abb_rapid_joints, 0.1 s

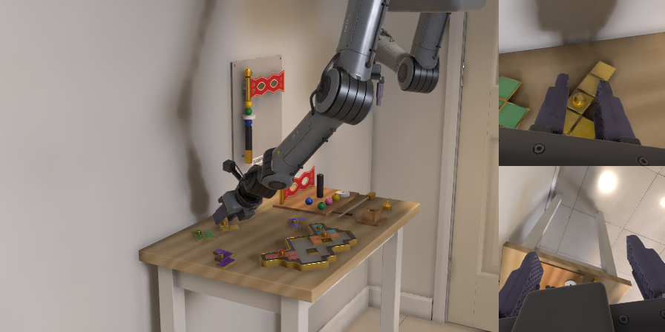R joints 8 -3 46 105 -12 -112 24, 364 -478 1007, 2 8 -100, -85 -53 -6, 94. L joints -2 27 -38 71 3 -4 -152, 461 210 788, 73 -29 -62, -37 -93 0, 30. Torso joints 698. Base. Camera -472 1593 1333, 51 -83 -24, -85 -52 -1
T_ROB_R: MoveAbsJ [8.3,-3.4,45.7,105.2,-11.8,-111.5,23.9], vmax, fine, tool0;
T_ROB_R: g_MoveTo 94.0;
T_ROB_L: MoveAbsJ [-1.7,27.2,-38.5,70.7,2.8,-4.1,-152.5], vmax, fine, tool0;
T_ROB_L: g_MoveTo 30.2;
Set_torso [698.4];
Set_base [0.0,0.0,0.0];

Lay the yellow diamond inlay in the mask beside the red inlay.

T_ROB_L: MoveAbsJ [-1.7,27.0,-38.6,70.4,2.9,-3.9,-152.5], vmax, fine, tool0;
Set_base [-0.1,0.1,0.0];
